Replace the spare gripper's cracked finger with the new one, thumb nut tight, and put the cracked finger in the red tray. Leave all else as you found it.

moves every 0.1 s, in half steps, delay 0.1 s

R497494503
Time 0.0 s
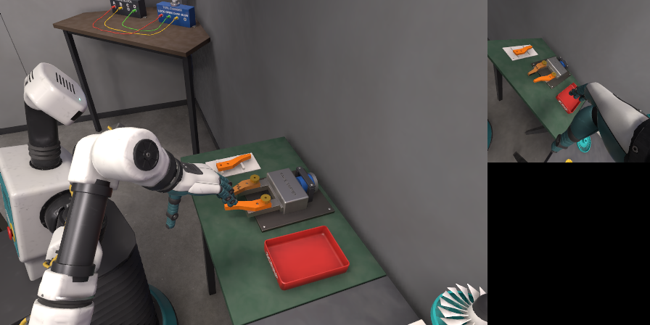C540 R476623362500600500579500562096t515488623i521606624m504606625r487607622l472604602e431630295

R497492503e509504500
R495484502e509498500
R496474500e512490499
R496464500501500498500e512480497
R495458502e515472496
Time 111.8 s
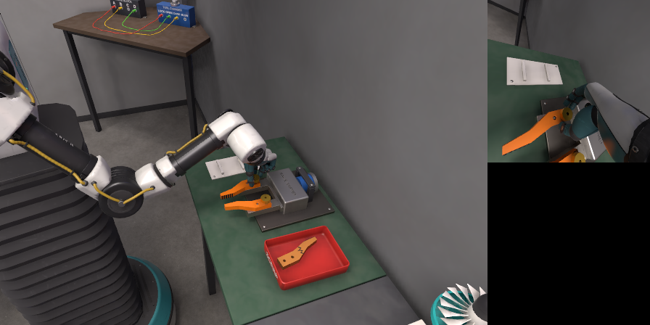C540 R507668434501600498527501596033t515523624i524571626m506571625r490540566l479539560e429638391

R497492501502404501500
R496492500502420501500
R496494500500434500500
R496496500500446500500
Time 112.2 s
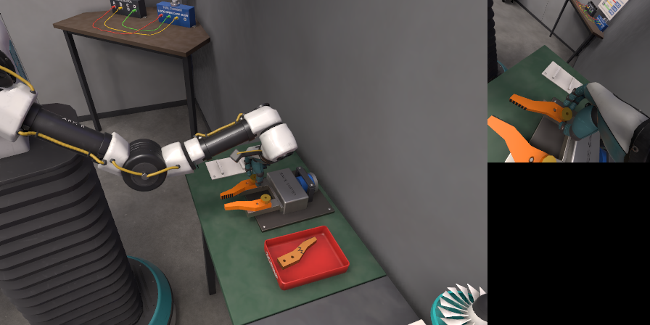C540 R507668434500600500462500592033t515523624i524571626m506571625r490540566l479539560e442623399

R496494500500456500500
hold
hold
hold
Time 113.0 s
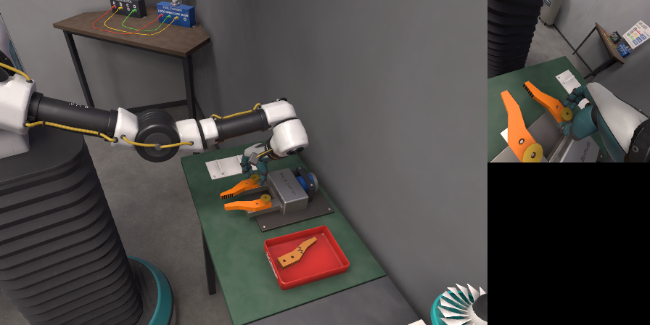C540 R507668434500600500436500577033t515523624i524571626m506571625r490540566l479539560e449610406

R496496500498502499500t500505500i499494500m500495500
R496496500500506500500
R496496500500508500500t500505500i500494500m500495500
R496496500500508500500t500499500i500494500m500495500
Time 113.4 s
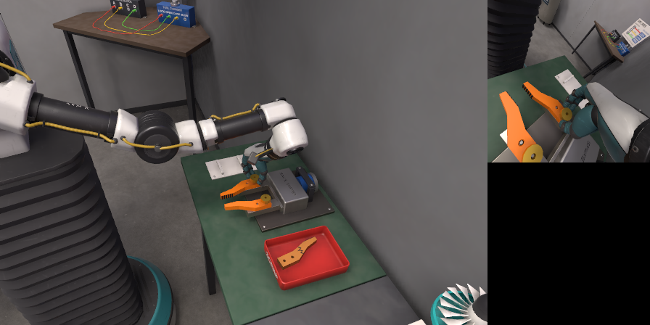C540 R507668434500600500438500579025t515526624i523566626m506567625r490540566l479539560e448611406

R496496500500508500500i500499500m500495500
R496496500500512500500m500495500
R498496499498530499500t501506499i500496499m500499499
R498496499498550499500t501513498i499492498m500496498r500501498l500500498
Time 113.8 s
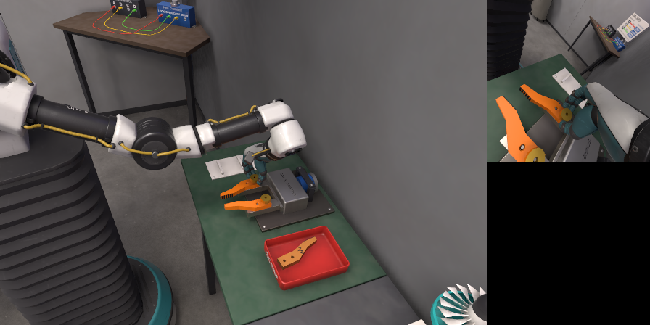C540 R507668434500600500444500583024t514525624i524564626m506563626r490540566l479539560e447615404

R496498498501570498500t502518495i499489497m500493496r500500497
R496498498501586498500t503517495r500500497l501500497
R496498500501596498500i498489497m500492497r500500497
R497498501500606500500t504515496r500500497l501500498
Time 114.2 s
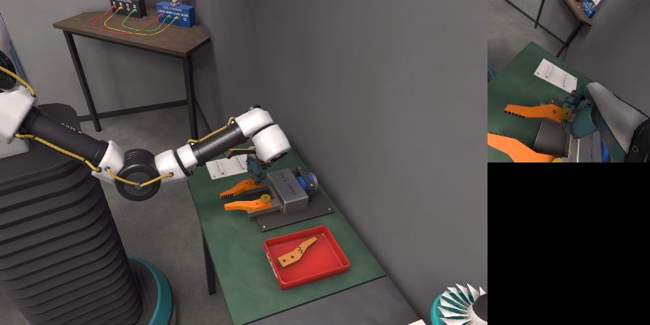C540 R507668434500600499493501600020t513528624i525563626m506563625r490540563l479539557e437629394

R497498503500614500500r500500497l500500498
R497498503500618500500r500500497l500500498
R497498503499616497500
R497498503499616497500t505516496r500501497l500501498
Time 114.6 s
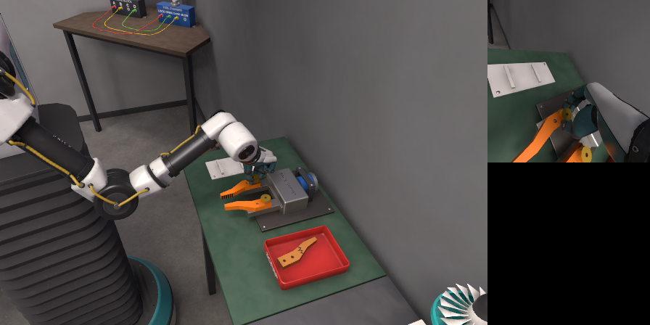C540 R507668434499600500566500575020t513528624i525562626m507563625r490540559l479539554e423643392

R497498503498616499500
R497498503498616499500
R497498503497620501500t506516496r499501499l500501499
R497498503497620501500
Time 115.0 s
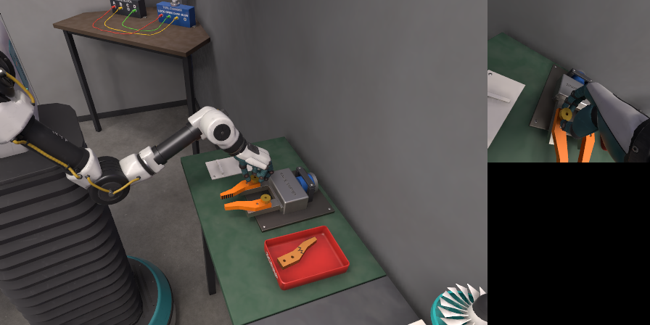C540 R507668434500600501600500503020t513528624i525563626m507563625r490541557l479540552e412647407

R496498505496622500500
R496496505496620500500m499493497r500502499l500501499
R497496505498620499500
R497496505498612499500
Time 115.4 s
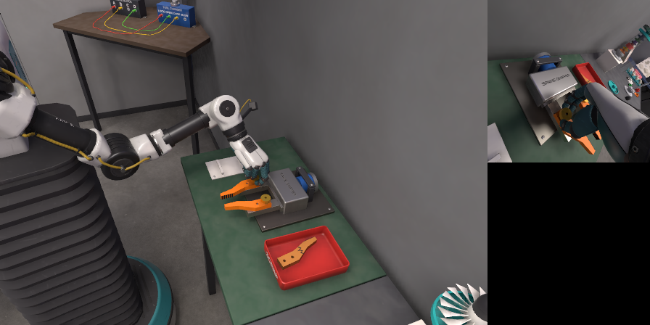C540 R507668434500600501568501426020t514528624i525563626m506563625r490543556l478542551e416639421

R497496505497604501500
R497496503499592502500
R497496503499572502500
R498496504499556502500
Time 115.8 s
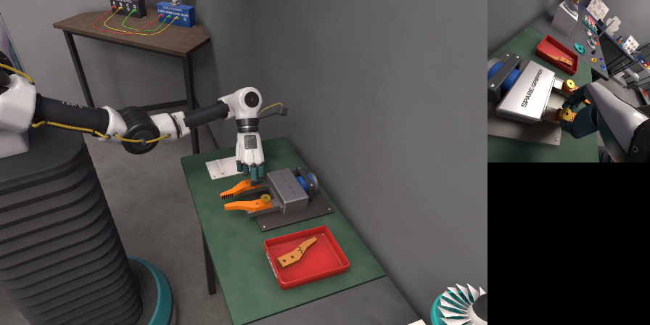C540 R507668434501600500505500400020t514528624i524563626m506563625r490543556l478542551e430623428

R498496504499550502500
R497494503500534500500
hold
Rt505516495i497489496
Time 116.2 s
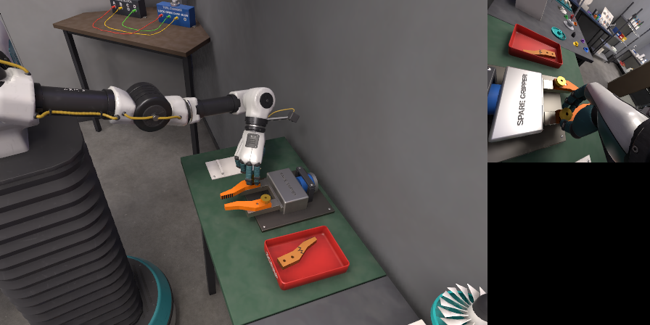C540 R507668434501600499476500403020t514528624i524563626m506563625r490543556l478542551e439607431

hold
Rt505514496i498490497m500494498
Rt502506499i500496499m500498499
R497496503500494500500t500499500i501500500m500501500
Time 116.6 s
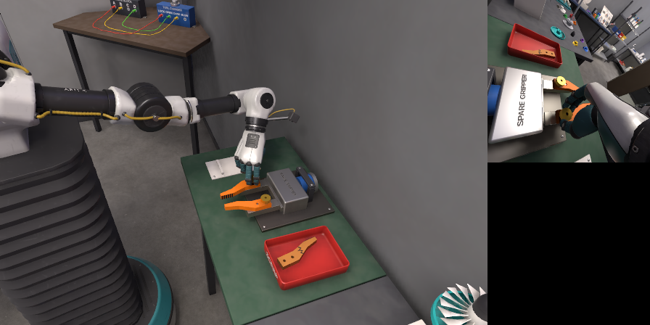C540 R507668434501600500476500403020t514528624i524563626m506563625r490543556l478542551e439608431

R498496504500476500500t500497500i500503500m500503500
R497496503501456503500t500495500i500504500m500504500
R495496502499442502500t500494500i499508499m500506500r500498503l501498502
R496496500500428500500t501497500m501506500r500497504l500499503
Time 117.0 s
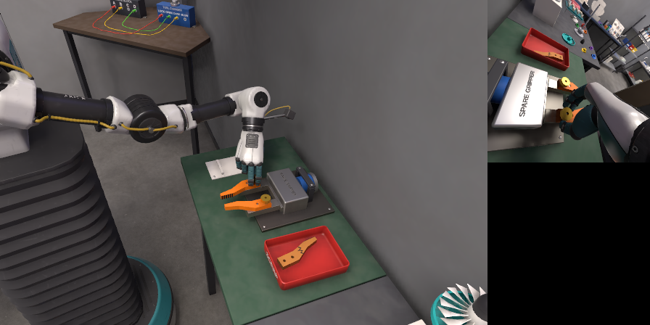C540 R507668434500600500496500400028t514524624i524567626m505567625r490543556l478542551e435615430

R496498500500412500500t501500500i500503500m501503500r500498506l501498505
R496496500500398500500l500499504
R497496503500388500500i500499500m500499500
R497496501500382500500i500499500r500500502l500500502
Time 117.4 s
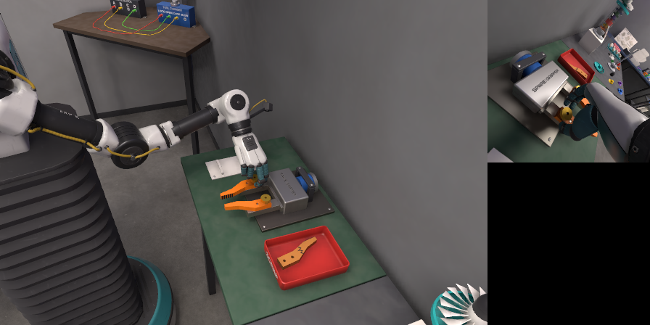C540 R507668434499600500557501418034t515523624i524572626m506572625r490540562l478540556e422633425

R498496499499378497500r500500502
R498496499501378498500r500500502l500500502
R498496499500378500500r500500502
R500496500500380500500r500500502l501500501
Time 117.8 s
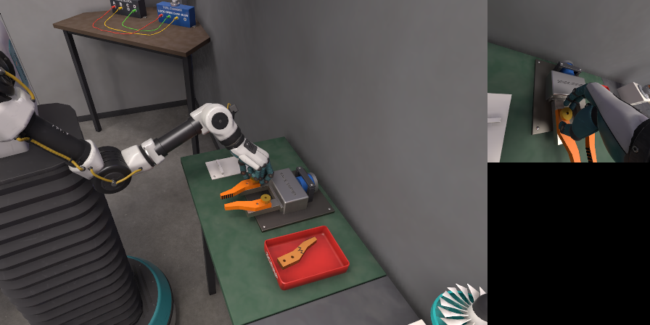C540 R507668434500600500597500478033t515523624i524571626m506571625r490540564l478540558e411645414

R499496502502380501500
R498496504502382501500l501499501
R499496502502380501500
R497496501504380502500
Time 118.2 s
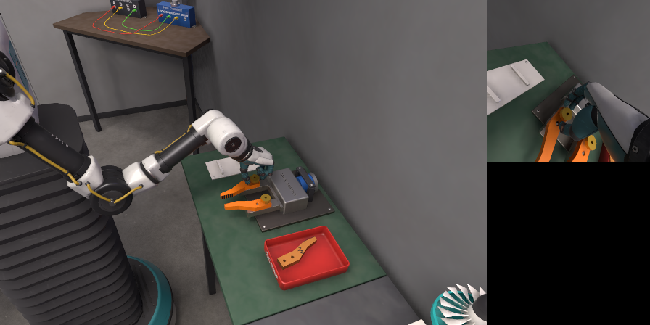C540 R507668434501600498575501566033t515523624i524571626m506571625r490540566l479539560e417646397

R497494501503380503500
R497494501501386503500
R499492502501394503500
R497494501503402503500
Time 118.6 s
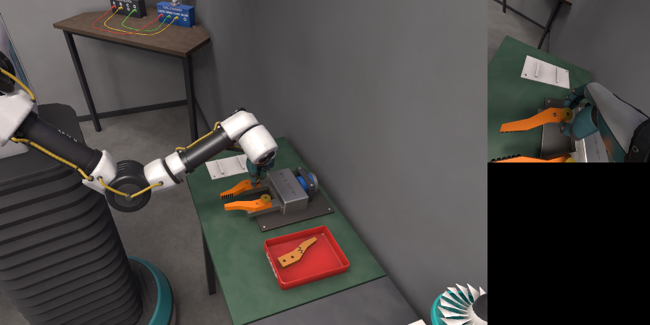C540 R507668434501600499503501600033t515523624i524571626m506571625r490540566l479539560e432636391

R497492501501416503500
R496494500502432501500
R496494500500444500500
R496494498500454500500
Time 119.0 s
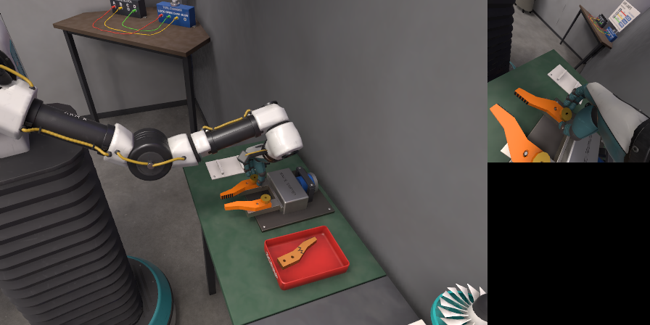C540 R507668434500600500450500586033t515523624i524571626m506571625r490540566l479539560e444620401

R495492502500472500500
hold
hold
hold
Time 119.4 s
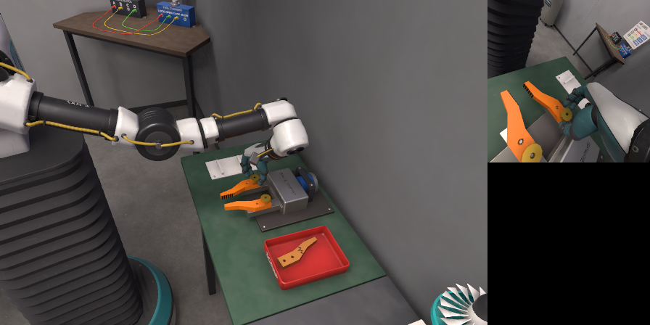C540 R507668434500600500436500576033t515523624i524571626m506571625r490540566l479539560e449610406

hold
R497496501500504500500t500502500i500496500m500498500
R497496501500506500500t500504500i500494500m500495500
R496496500500508500500t500504500i500494500m500495500
R496496500500508500500t500504500i500494500m500495500
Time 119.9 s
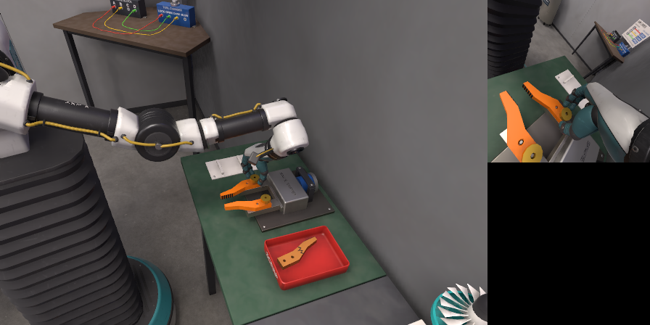C540 R507668434500600500437500578029t515525624i524568626m506569625r490540566l479539560e448610406

R496496500500508500500t500504500i500493500m500495500
R496496500499512497500t500499500i500498499m500495500
R496498498499530497500t500501500i499497499m500499500
R496498498500550500500t501508498i499494498m500497498r500500499l500500499
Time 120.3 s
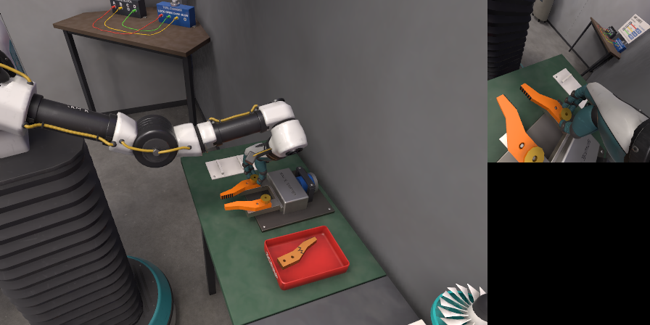C540 R507668434500600500443500582023t515526625i525564626m506563626r490540566l479539560e447614404

R498498499500570500500t502516496i498491498m500495497r500500497l500500497
R498498499500586500500t503519495i498489497m500492497l501500497
R497496501501598498500i498489497r500500497
R497498501501608498500m499492497r500500497l501501497
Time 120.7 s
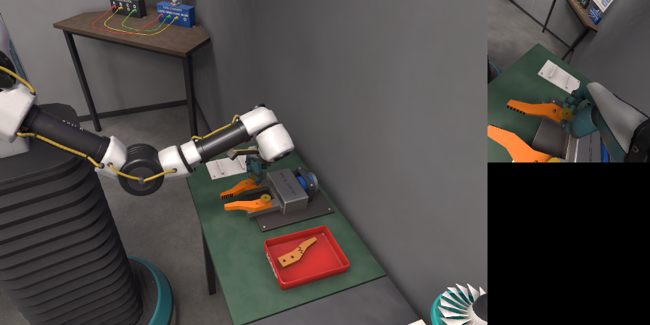C540 R507668434500600499485501599020t514528624i524563626m506563625r490540564l479539557e438629394

R497498501501614498500
R497498501500618500500r500500497l500500498
R497498503500616500500r500500497l500500498
R497498503498616499500
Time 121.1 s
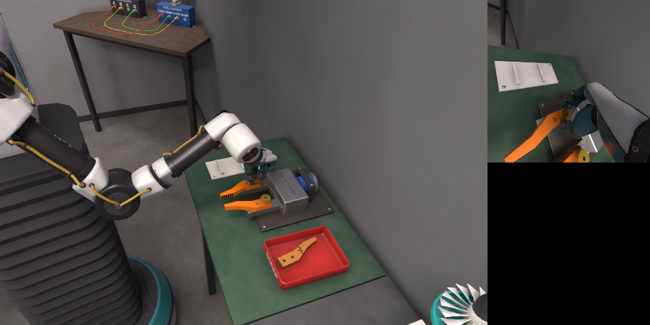C540 R507668434500600500558500581020t515528624i525563626m506563625r490540561l479540555e423643391

R497498503498616499500r500501497l500501498
R497498503498618499500
R497498503496618498500
R497498503496620500500r499501499l500501499
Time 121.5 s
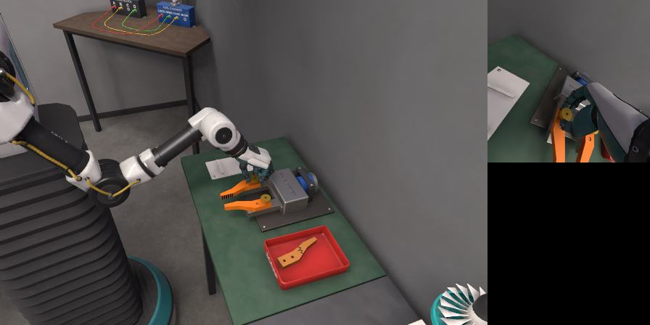C540 R507668434499600501597500523020t514528624i525563626m506563625r490541558l479540552e412647407

R497498503497620501500
R497498503497622501500
R497496503497620501500r500502499
R497496503497612501500
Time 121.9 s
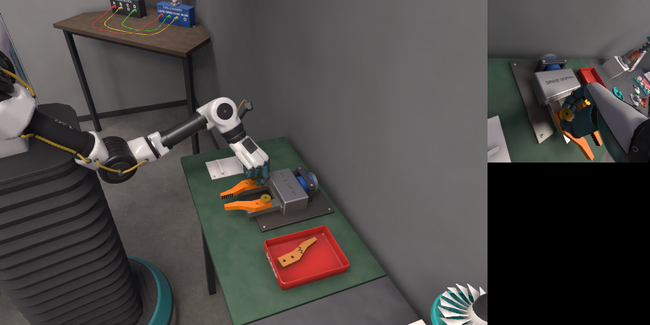C540 R507668434500600501575501434020t514528624i525563626m506563625r490542556l478541551e416639421

R497496503497604501500
R497496503497592501500
R497496503499572502500
R497496503500558500500
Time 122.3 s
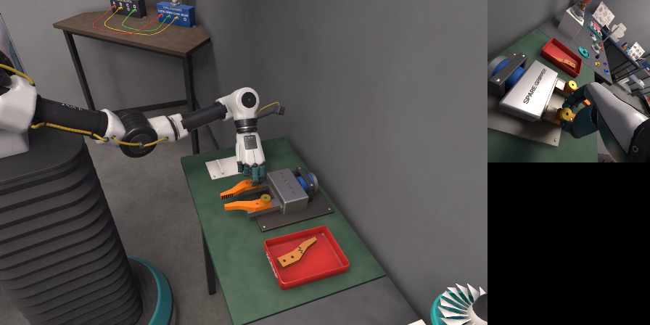C540 R507668434501600500512500401020t514528624i525563626m506563625r490543556l478541551e430623428

R497496503500548500500
R497496503499534502500
R497496503501516503500
hold
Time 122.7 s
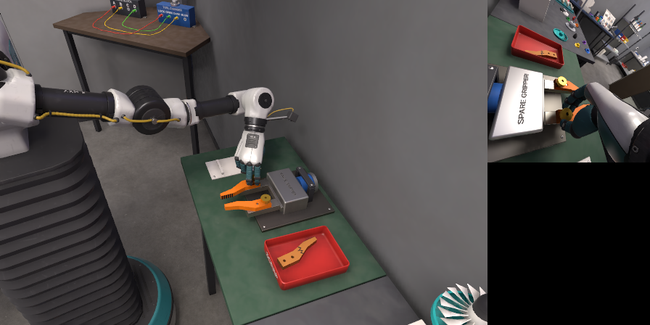C540 R507668434501600499477499403020t514528624i525563626m506563625r490543556l478541551e439608431

hold
R497496503500496500500t503511497i498493498m500494498
R497496503500490500500t501503500i500498500m500499500
R497496503502472501500t500499500i500502500m500502500
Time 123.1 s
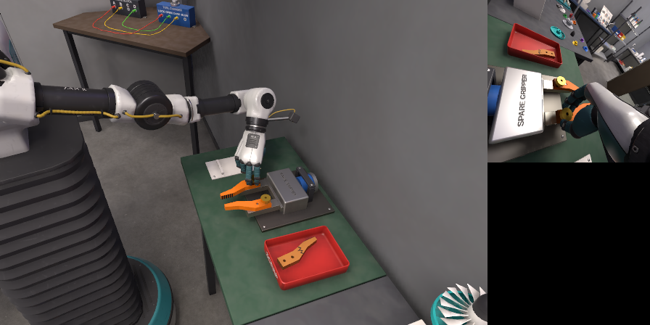C540 R507668434501600499476500403020t514528624i524563626m506563625r490543556l478541551e439607431

R497496503501452503500t500497500i500503500m500504500
R495498502499436502500t500493499i500508499m500506499r500499501l500500501
R495496502500422500500t500494500i499508499m500506500r500498504l500500503
R496496500500410500500t501498500i499505499m501503500r500499503l500499503
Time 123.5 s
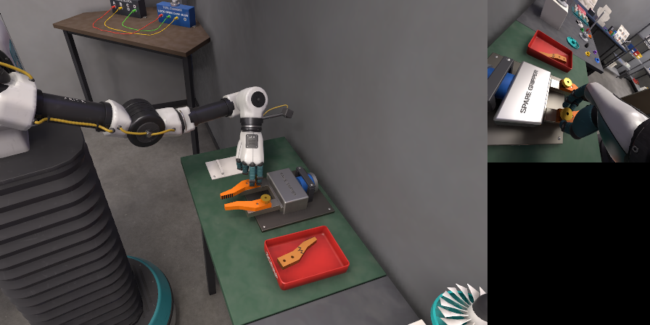C540 R508668434500600500504500400028t514525624i525567626m505568625r490543556l478541551e432620429

R496496500500400500500i499501500r500499506l501498505
R497498501498394499500i500499500l500499503
R497498501498388499500l500500503
R498496499500386500500r500500502l500500502
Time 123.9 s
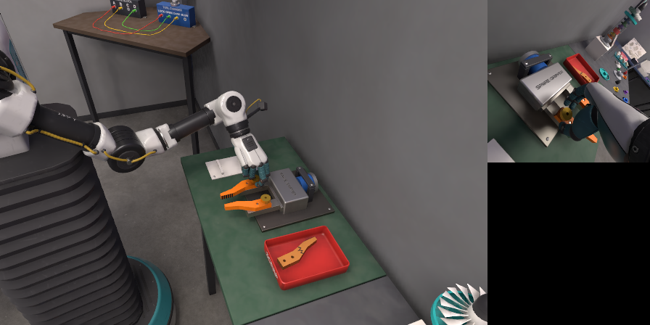C540 R507668434500600500566501425034t515522624i524572625m506571625r490541562l478540556e418637423

R498496499500386500500r500500502
R498496499501388498500r500500502l501500501
R497498501501386498500l501500501
R497496501502386501500r500499501
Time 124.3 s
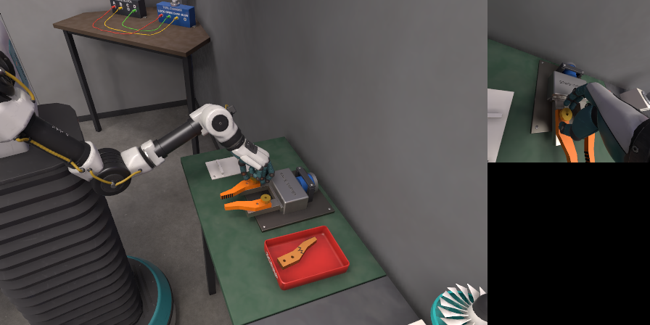C540 R507668434500600499600500495034t515523624i524571625m506571625r490541565l478540558e411646411

R499496502502386501500l500499501
R497496501501386503500
R497496501501386503500
R497496501501388503500
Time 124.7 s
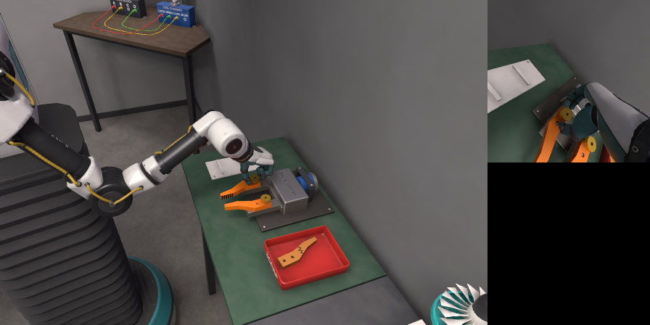C540 R507668434501600499573500568034t515523624i524571625m506571625r490540566l479539560e419645395

R497496501501388503500
R497494501503388503500
R497492501503398503500
R497492501502414501500
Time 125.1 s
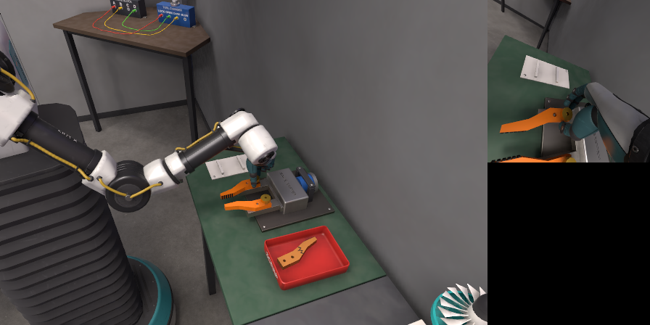C540 R507669434501600499503501600034t515523624i524571625m506571625r490540566l479539560e434634392

R496494500502446501500
R496494500
hold
hold
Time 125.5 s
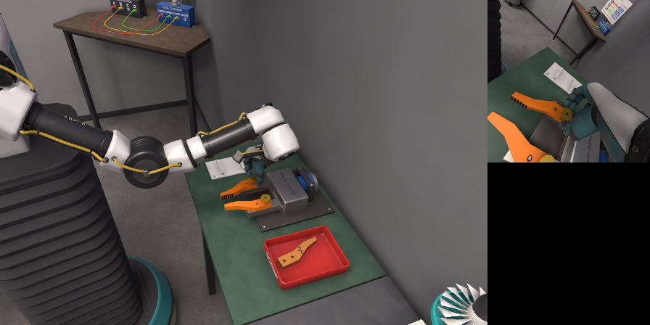C540 R507668434500600500462500593034t515523624i524571625m506571625r490540566l479539560e442623398

R497496501498504499500t500504500i500495500m500495500
R497498501498506499500
R497498501500506500500t500504500i500495500m500495500
R497496501500508500500t500504500i500495500m500495500
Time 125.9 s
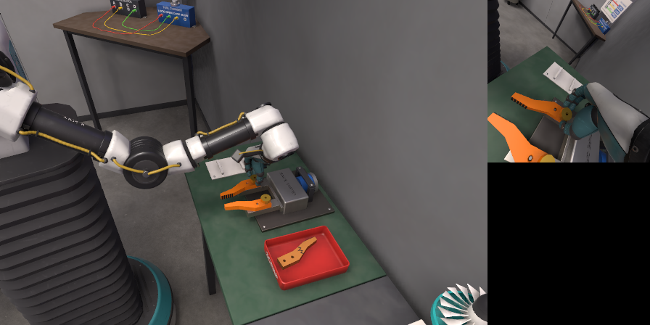C540 R507668434500600500464501593027t515525624i524568625m506567625r490540566l479539560e442624398

R497494501500508500500t500504500i500495500m500495500
R497496501500512500500t500499500i499500500m500494500
R497496501500540500500t501511497i499495498m500495497r500500499l500501499
R498498499500572500500t503524492i498489496m499490495r500500497l501500497
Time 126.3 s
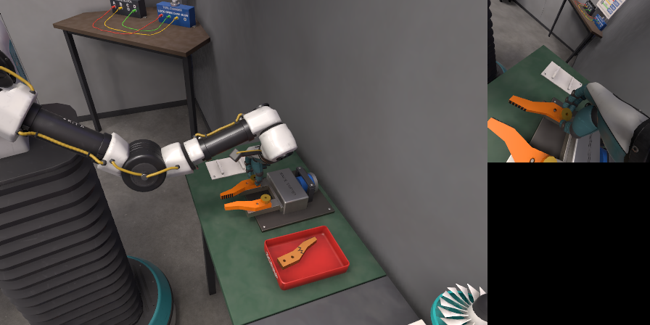C540 R507668434500600500469500595023t515527625i524564626m507564626r490540566l479539560e441625397

R496498498500598500500t504533487i498484495m499486493l501500497
R496496500499610497500i498485495r500500497l501501497
R495496502499616497500i498483494m499485493r500500497l501501497
R494496504501618498500r500500497
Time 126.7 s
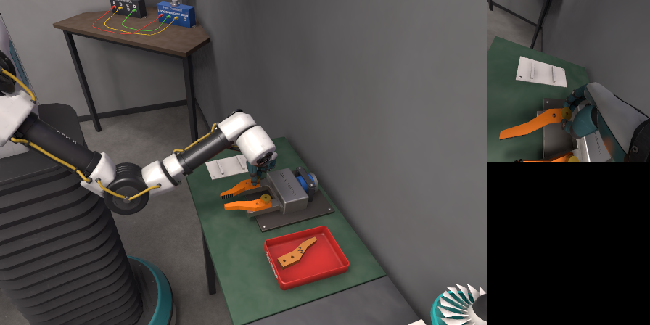C540 R507668434500600500521500598019t514529624i524564625m506563625r490540563l479539557e428638390

R496496505500618500500t507530488r500500497l500500498
R496496505498618499500
R497496503498620499500i496484494r500501497l500500498
R496496505498620499500
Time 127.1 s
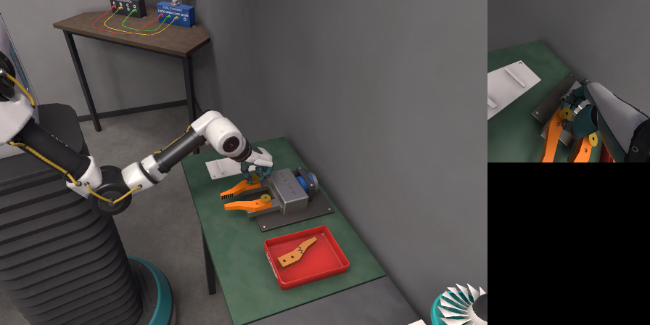C540 R507668434500600500591500542018t512530624i525563625m505562625r490540559l479540554e414647400

R496496505498612499500
R497496505497600501500t508530488i497483494r499501499l500501499
R497496505497590501500
R498496504497580501500
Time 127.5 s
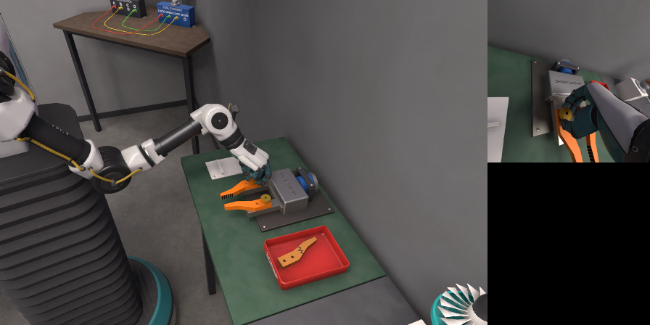C540 R507668434500600501594500465018t513529624i524563625m505562625r490541557l479540552e412644416

R498496504498574499500m500487494r500502499l500501499
R498494504498574499500
R498494504499570502500
R498494504499566502500
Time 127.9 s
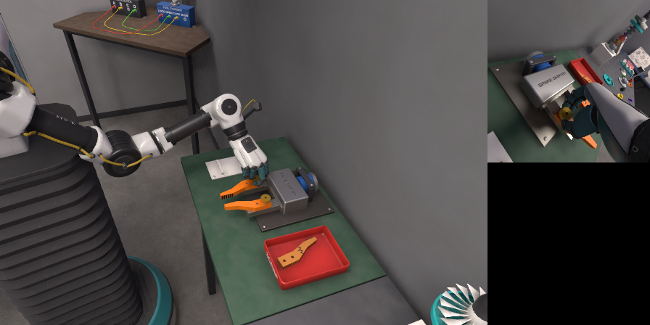C540 R507668434501600500567500425018t513529624i525563625m505562625r490542556l478542551e418637424

R498494504499548502500t510531488
R497494503499524502500
Rt513531488i496484494
hold
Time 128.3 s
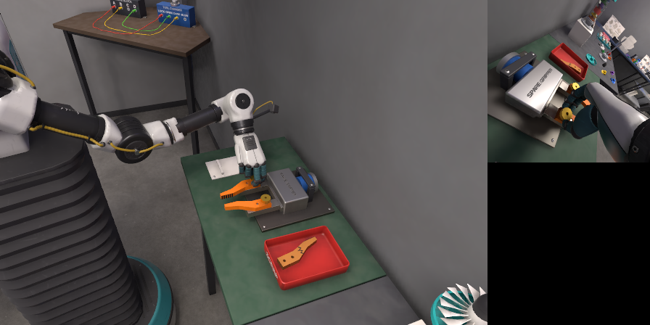C540 R507668434501600500532500405018t510530623i525562625m506563625r490543556l478542551e425629427

Rt514531487m500485493
hold
hold
R498494504t514531487i496483493
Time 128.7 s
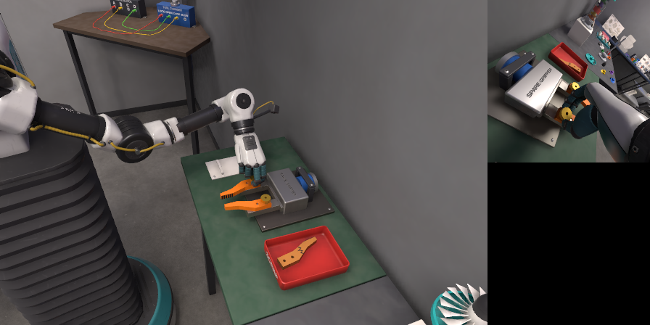C540 R507668434500600500532500405018t511530624i525563625m506562625r490543556l478542551e425629427

hold
hold
R498494504501518498500
R498494504501532498500t514531487
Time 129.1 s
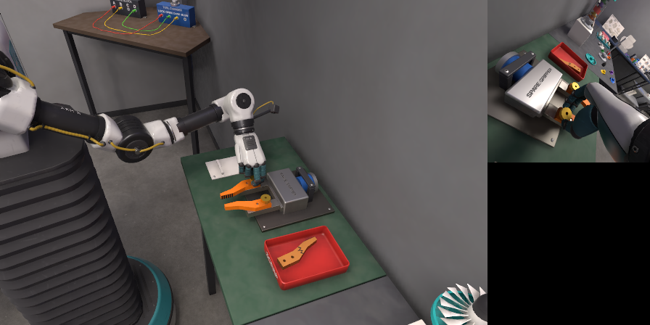C540 R507668434500600500532500405018t512530624i524563625m506562625r490543556l478542551e425629427

R498494504500540500500
R498494504500538500500
R497494501500526500500
R495494502500512500500
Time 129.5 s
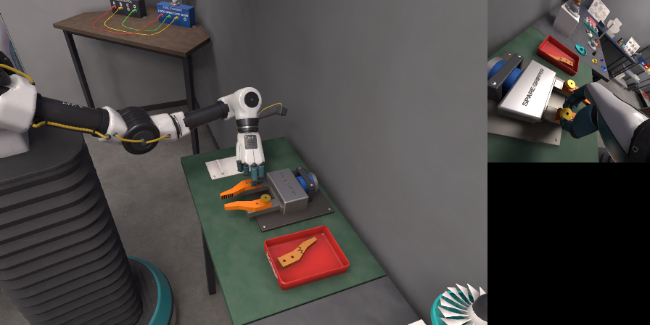C540 R507668434500600500513500401019t515530624i523563625m506563625r490543556l478542551e430622429

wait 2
Rt507524492i498487496m499487495
Rt503508498i499496499m500496499
Rt500499500i500501500m500501500
Rt500497500i500503500m500503500
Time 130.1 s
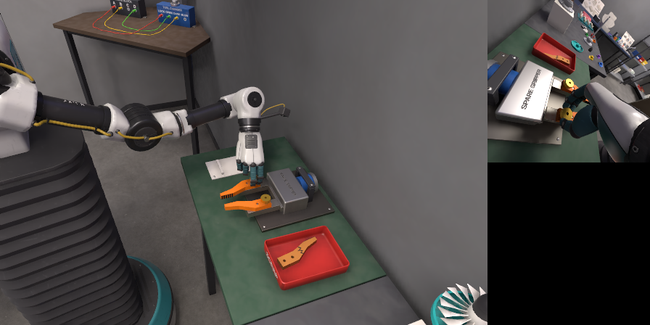C540 R507668434500600500505500400019t516530624i524563625m506564626r490543556l478542551e431621429

Rt500495500i499504500m500504500
Rt500487500i500513500m500512499r500498503l500498504
Rt500489500i499514499m500510499r500498506l500499503
Rt500494500i500508499r500498506l501498506
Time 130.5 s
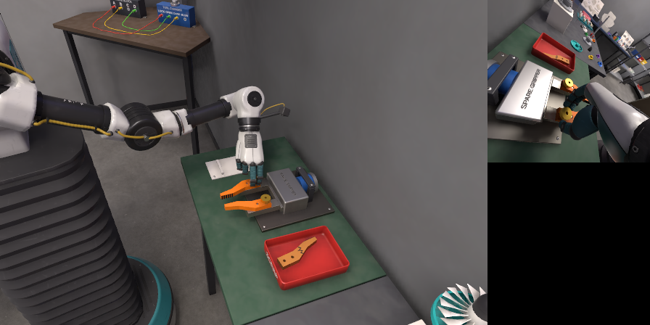C540 R507668434500600500505500400033t515523624i524571626m506571626r490542557l478541552e431621429

R498496499i500501500m500501500r500500502l501500503
Ri500498500r500500502l500500503
R498494499r500500502l500500502
R497484501i500499500
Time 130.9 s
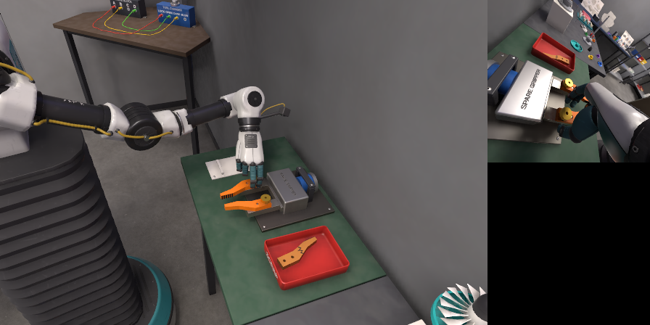C540 R507668434500600500505500400046t515517624i524578625m506577625r490541562l478540557e431621429

R497468501r500500502
R494450499500490500500r500500502l500500501
R490440498500478500500
R486432498500458500500
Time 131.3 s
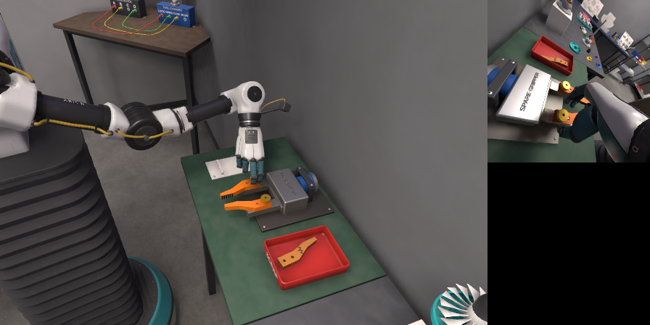C540 R507663434500600500507500400046t515517624i523577625m506577625r490541565l478540558e431621429

R484424497500444500500
R482422496498434499500
R481424493498432499500
R483438494497444501500l501499501
